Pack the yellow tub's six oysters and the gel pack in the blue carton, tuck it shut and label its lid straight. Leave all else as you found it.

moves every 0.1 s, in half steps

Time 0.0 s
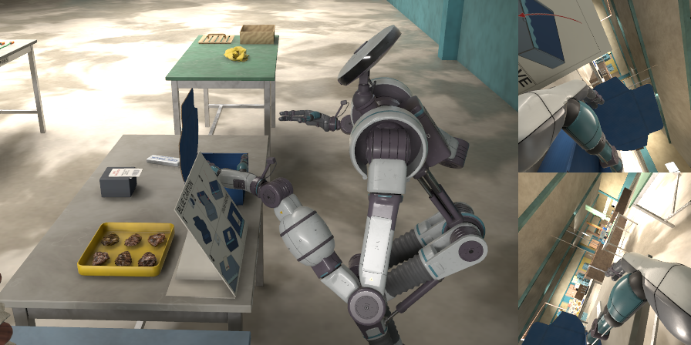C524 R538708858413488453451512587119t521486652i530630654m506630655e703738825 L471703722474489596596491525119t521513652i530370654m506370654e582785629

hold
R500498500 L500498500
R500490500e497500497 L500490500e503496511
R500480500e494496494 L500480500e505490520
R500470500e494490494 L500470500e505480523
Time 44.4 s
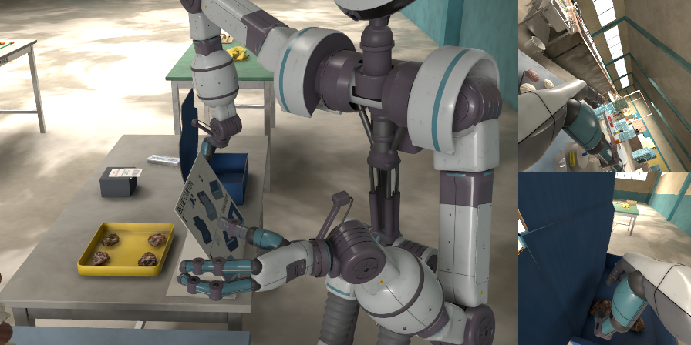C524 R449715749458591505512501599040t521516645i522600647m509555589e460557706 L477634456406489533534491593119t521513652i530370654m506370654e607717511

R509422455516534496500
R509434452519534490500t501500500
R509444449520534489500
R509448449521532488500e480472459
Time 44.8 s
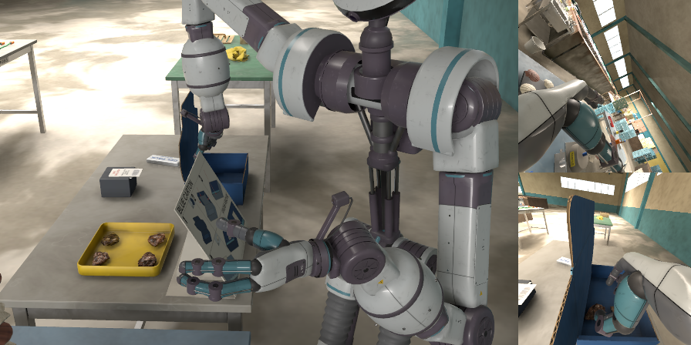C524 R451700740466590526535487593039t522517645i522600646m509554592e457545695 L477634456406489533534491594119t521513652i530370654m506370654e607717510

R509454449521530485500e482482467
R508458448521530485500e483490474
R504462443521532485500e483500480
R497462436520534486500
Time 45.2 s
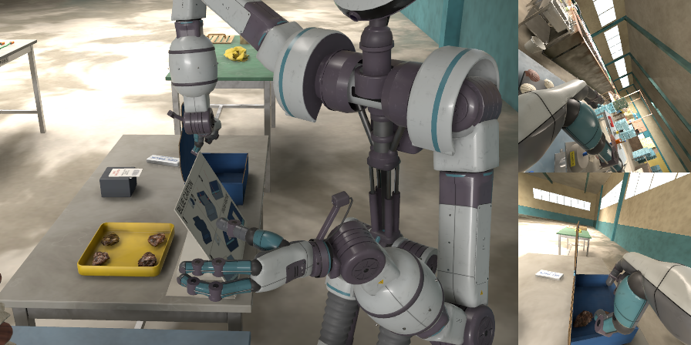C524 R454691730482588545552470580039t522517645i522600646m509554592e454542690 L477634456406489533534491593119t521513652i530370654m506370654e607717511

R483462425514538489500
R470464415510538493500
R455472407503536500500
R444480407496534507500e503516517
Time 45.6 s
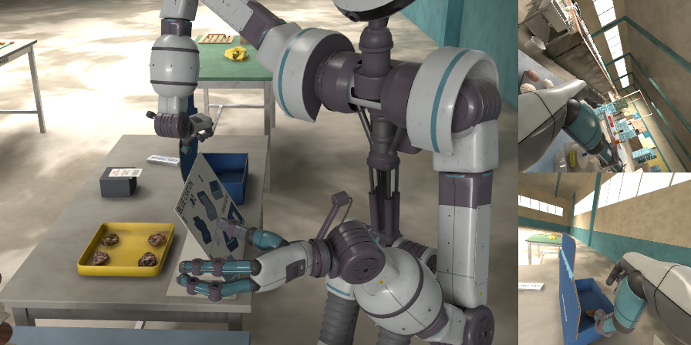C524 R449683714498584554568462562039t522517645i522600646m509554592e453543689 L477634456406489533534491593119t521513652i530370654m506370654e607717510

R431490411488530514500
R424498415484526518500
R421506418480522522500
R421510415478520524500
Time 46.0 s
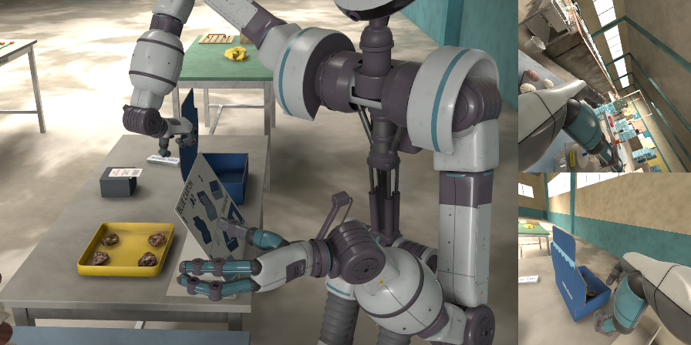C524 R435682696497589546583476551039t522517645i522600646m509554592e454546693 L477634456406489534534491593119t521513652i530370654m506370654e607717511

R427514410477518522500
R434520405476516521500
R444528404476516518500
R454534400476514515500
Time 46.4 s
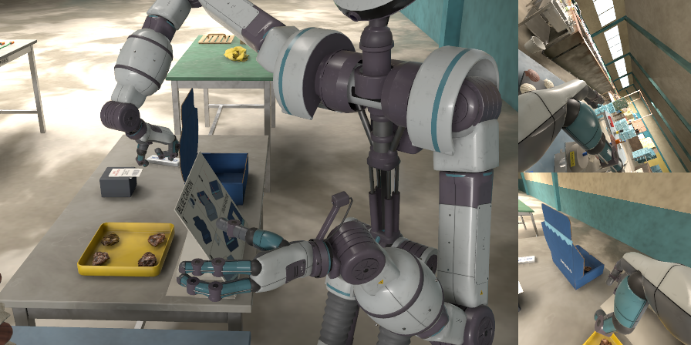C524 R423685679490593535590493543039t522517645i522600646m509554592e453554697 L477634456406489533534491593119t521513652i530370654m506370654e607717511

R465540398477514511500
R475542393477512508500
R486548394477510502500
R495552394477508500500
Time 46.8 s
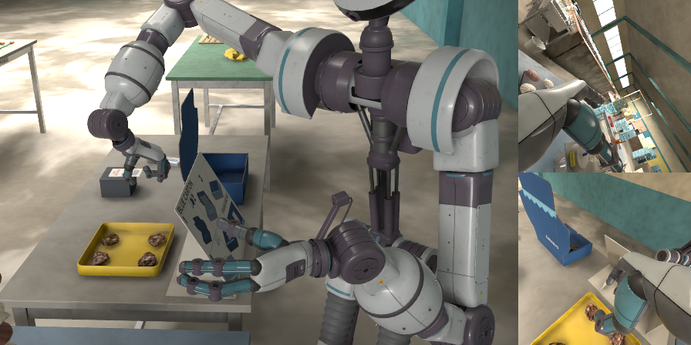C524 R416692658486597522594505534039t522517645i522600646m509554592e448569700 L477634456406489533534491593119t521513652i530370654m506370654e607717511

R500556397479508498500
R502558401477508497500
R502564410477506494500
R500566425479506493500
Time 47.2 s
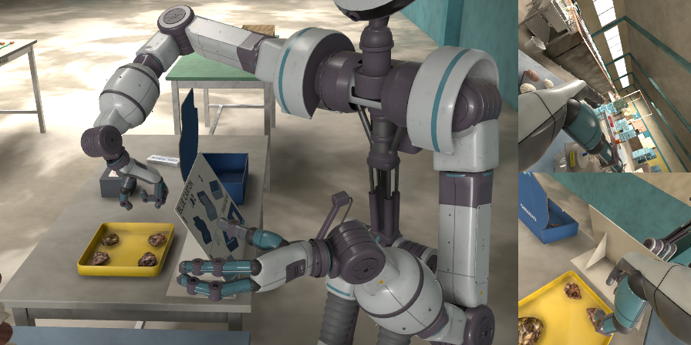C524 R417705635490599507596507527039t522517645i522600646m509554592e443591700 L477634456406489533534491593119t521513652i530370654m506370654e607717511

R498558452483504494500
R498544480489502494500
R499524496493502496500
hold
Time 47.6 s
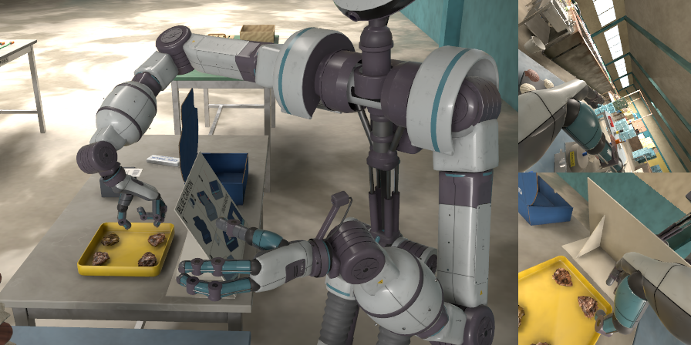C524 R416714628495600499597505525039t522517645i522600646m509554592e441602700 L477634456406489534534491593119t521513652i530370654m506370654e607717510

hold
hold
hold
R496516499501500499500t499497505i499503506
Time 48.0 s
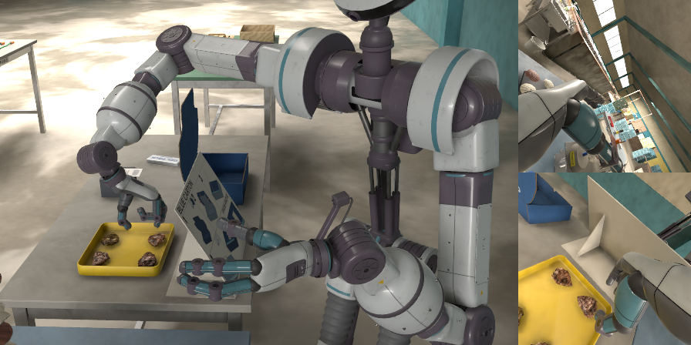C524 R417714628495600499597505524039t522517645i522600646m509554592e441602700 L477634456406489534534491593119t521513652i530370654m506370654e607717511

R492532494503500494500t499496508i499504508
R486554486503502489500t499496507
R481568483502502487500i500501503
R483578483503502489500t501499501
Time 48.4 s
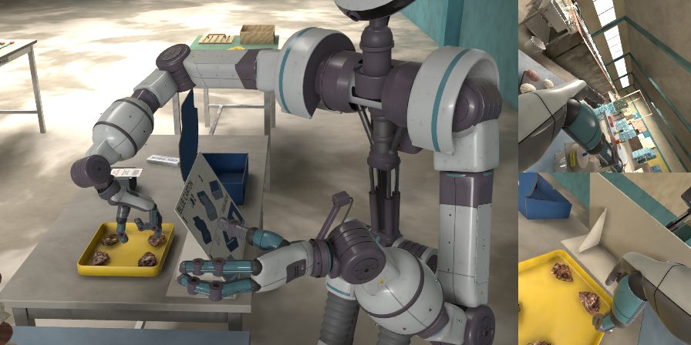C524 R415721627501600500597499524046t521513652i521604654m509554592e440619697 L477634456406489534534491593119t521513652i530370654m506370654e607717511

R487574487503500494500t503499500
R496560493503500497500t501499500
R499546499t499499500
R500534500
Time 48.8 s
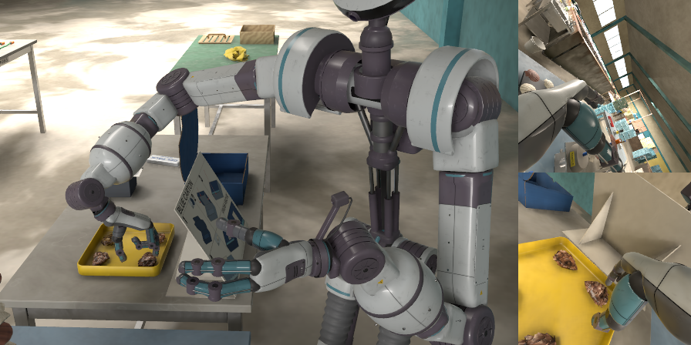C524 R413736625506600501597494523047t522512653i521604655m509554592e441634693 L477634456406489534534491593119t521513652i530370654m506370654e607717510

R500526500
R500514500
hold
Ri501498500
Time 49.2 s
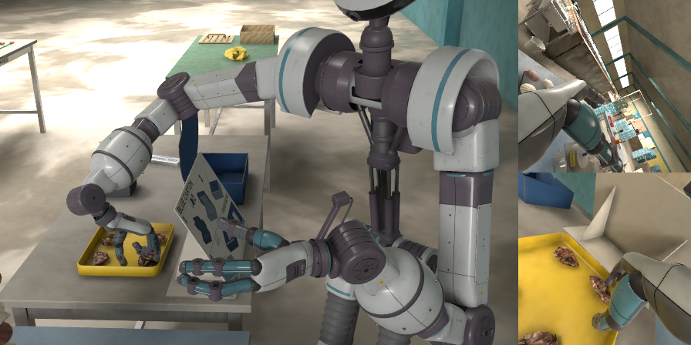C524 R413739625506600502597494523048t521511653i521606655m509554592e441636692 L477634456406489534534491593119t521513652i530370654m506370654e607717511

R499504501
Ri501497500
Ri501497500
hold
